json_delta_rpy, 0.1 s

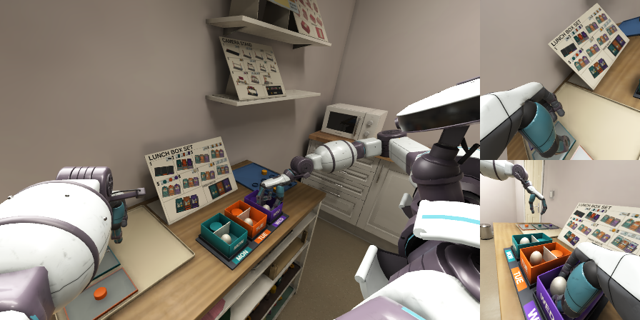R 592 -131 52, -14 41 -90, 77 62 17, 23, tips 21 28 152, 22 87 154, 9 56 79. L 755 410 155, 0 0 -100, -92 39 0, 43, tips 22 -26 153, 34 -90 155, 9 -90 154. Base. Camera 178 552 628, 60 -69 -41, -73 -68 7

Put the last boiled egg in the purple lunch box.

{"right": {"position": {"x": 0.3, "y": -0.2, "z": 1.9}, "grip": 0.24, "thumb": {"thumb_x": 0.6, "thumb_y": -1.2, "thumb_z": 0.1}, "index": {"index_x": -0.1, "index_y": 1.5, "index_z": 0.9}}}
